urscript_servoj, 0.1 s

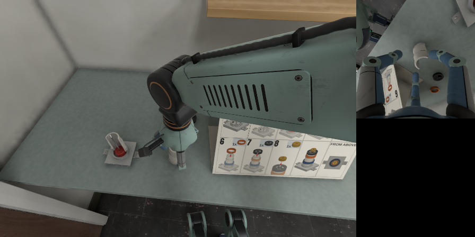R joints -37 -9 122 -9 57 36, 268 191 934, 1 0 -100, 99 10 1, 65, tips 0 -40 147, 35 20 146, -35 20 146. Torso joints 124. Base. Camera 63 204 1365, 60 -4 -80, -8 -100 0
servoj([-0.6528, -0.1492, 2.1276, -0.1554, 0.9960, 0.6223])
rq_move(139)
set_thumb([0.000, -0.040, 0.147])
set_index([0.035, 0.020, 0.146])
set_middle([-0.035, 0.020, 0.146])
set_torso([0.124])
set_base([0.000, 0.000, 0.0000])

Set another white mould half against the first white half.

servoj([-0.6450, -0.1280, 2.1586, -0.1597, 0.9421, 0.6146])
set_thumb([0.000, -0.041, 0.146])
set_middle([-0.036, 0.021, 0.147])
